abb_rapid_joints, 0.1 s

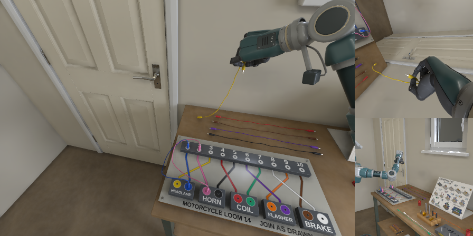R joints 76 34 -39 90 84 -77 -67, 644 -71 1216, 70 11 -71, -14 99 1, 0, tips 18 36 106, 19 54 108, 6 45 62, -10 43 56, -22 42 51. Torso joints 707. Base. Camera 134 17 1433, 70 18 -69, 24 -97 0
MoveAbsJ [76.4,33.9,-38.9,89.6,83.6,-77.1,-66.9], vmax, fine, tool0;
g_MoveTo 0.0;
Set_thumb [17.8,36.0,106.4];
Set_index [18.9,54.4,108.4];
Set_middle [6.1,44.7,62.4];
Set_ring [-10.1,43.4,55.7];
Set_little [-22.1,42.2,51.0];
Set_torso [707.4];
Set_base [0.0,0.0,0.0];

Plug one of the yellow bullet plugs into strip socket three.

MoveAbsJ [68.3,40.9,-34.2,93.3,89.8,-75.7,-76.6], vmax, fine, tool0;
Set_thumb [19.1,48.0,99.4];
Set_index [21.2,43.2,101.6];
Set_middle [6.1,44.8,62.8];
Set_ring [-10.4,42.8,55.8];
Set_little [-21.6,41.8,51.1];
Set_base [0.0,-0.1,0.0];
